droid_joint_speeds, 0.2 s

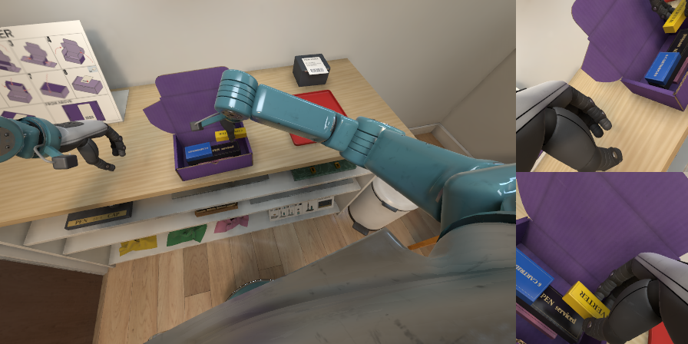R joints 60 23 -57 104 22 -96 63, 558 -110 101, -1 0 -100, 99 -14 -1, 19, tips 16 29 124, 21 63 125, 4 63 125. L joints 52 35 -34 111 47 -86 16, 544 176 146, 0 0 -100, -88 47 0, 26, tips 15 -26 125, 21 -67 125, 4 -67 126. Torso joints 248. Base. Camera 156 -27 528, 49 -21 -85, -39 -92 0

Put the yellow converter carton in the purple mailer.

[0.06, -0.19, -0.07, -0.16, -0.06, -0.01, 0.04, 0.96, 0.000, 0.000, 0.000, 0.000, 0.000, 0.000, 0.000, 0.000, 0.000, 0.00, -0.01, -0.01, 0.00, -0.01, -0.01, 0.01, 0.73, 0.000, 0.000, 0.000, 0.000, 0.000, 0.000, 0.000, 0.000, 0.000, 0.001, 0.000, 0.000, 0.00]
